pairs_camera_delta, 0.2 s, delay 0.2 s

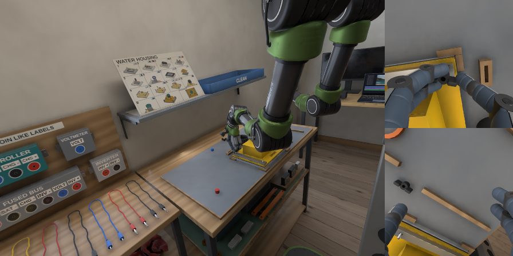R 537 -29 1224, 15 93 34, 98 -9 -19, 110, tips 0 -64 145, 12 63 147, -12 63 147. L 242 118 1045, 17 94 29, -43 -19 88, 12, tips 0 17 145, 12 -9 147, -12 -15 147. Base. Camera 586, -16 -92 -35

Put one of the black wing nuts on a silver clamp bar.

R: position x=+0 y=+0 z=+0 grip=+1 thumb thumb_x=+0 thumb_y=+0 thumb_z=+0 index index_x=+0 index_y=+0 index_z=+0 middle middle_x=+0 middle_y=+0 middle_z=+0 | L: position x=+2 y=+7 z=+3 grip=-11 thumb thumb_x=+0 thumb_y=-16 thumb_z=-6 index index_x=+0 index_y=+13 index_z=-6 middle middle_x=+0 middle_y=+14 middle_z=-5
